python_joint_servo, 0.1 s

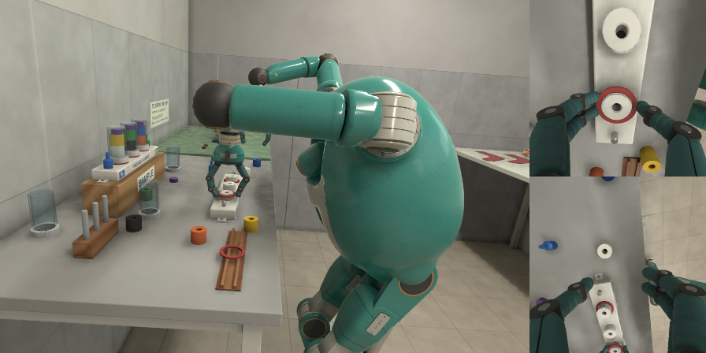R joints 80 127 -63 132 -69 76 37, 300 -419 153, 0 0 -100, -99 16 0, 68, tips 0 -43 146, 12 42 147, -12 41 147. L joints 111 23 -82 98 -89 82 -84, 379 -93 52, 1 0 -100, -100 3 -1, 49, tips 0 34 145, 12 -32 146, -12 -33 147. Torso joints 431. Base. Camera 329 873 386, -6 -96 -28, -100 4 7
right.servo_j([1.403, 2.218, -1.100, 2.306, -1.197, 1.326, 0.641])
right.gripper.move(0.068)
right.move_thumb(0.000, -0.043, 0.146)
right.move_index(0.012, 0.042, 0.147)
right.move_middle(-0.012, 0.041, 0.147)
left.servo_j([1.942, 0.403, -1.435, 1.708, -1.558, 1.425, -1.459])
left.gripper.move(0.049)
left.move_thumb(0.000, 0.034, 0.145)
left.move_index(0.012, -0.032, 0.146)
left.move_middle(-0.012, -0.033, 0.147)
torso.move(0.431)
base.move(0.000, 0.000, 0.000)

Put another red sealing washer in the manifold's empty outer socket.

right.move_middle(-0.012, 0.042, 0.147)
left.servo_j([1.935, 0.400, -1.441, 1.707, -1.568, 1.418, -1.458])
left.gripper.move(0.034)
left.move_thumb(0.000, 0.025, 0.143)
left.move_index(0.012, -0.026, 0.145)
left.move_middle(-0.012, -0.025, 0.145)
